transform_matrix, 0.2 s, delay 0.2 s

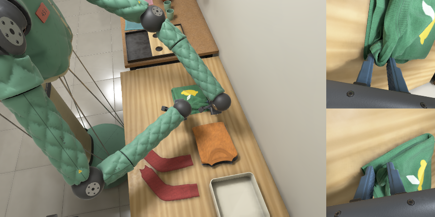R 615 -135 40, 4 53 -85, 0 85 53, 24. L 787 -130 38, -4 53 -85, -2 85 53, 24. Base. Camera 486 -799 1073, 3 56 -83, 99 -16 -6
right matrix: -0.999 0.002 0.038 0.615 0.021 0.848 0.529 -0.135 -0.032 0.530 -0.848 0.040; gripper: 0.024
left matrix: -0.999 -0.017 -0.036 0.787 -0.033 0.849 0.527 -0.130 0.022 0.528 -0.849 0.038; gripper: 0.024
base: 0.000 0.000 0.000

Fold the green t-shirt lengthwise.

right matrix: -0.999 0.003 0.035 0.615 0.016 0.928 0.373 -0.157 -0.032 0.373 -0.927 0.041
left matrix: -0.999 -0.016 -0.039 0.787 -0.029 0.928 0.371 -0.153 0.030 0.372 -0.928 0.040
